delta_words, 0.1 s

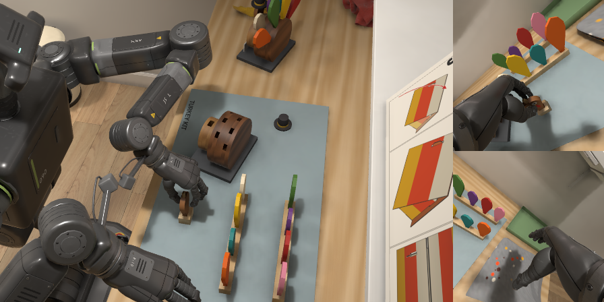R -110 782 324, 0 100 0, 98 0 -19, 96, tips 15 -12 123, 21 106 124, 4 106 125, -13 107 122, -28 104 102. L -99 983 637, 0 100 1, -98 0 19, 22, tips 19 -34 124, 22 -70 127, 3 -72 127, -10 -40 66, -21 -39 60. Base. Camera 1073, 0 78 62, 100 0 0

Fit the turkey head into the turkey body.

R right 0 L right 0 close 11t500500500i499511498m501511498r500499499l500500500 B500500500
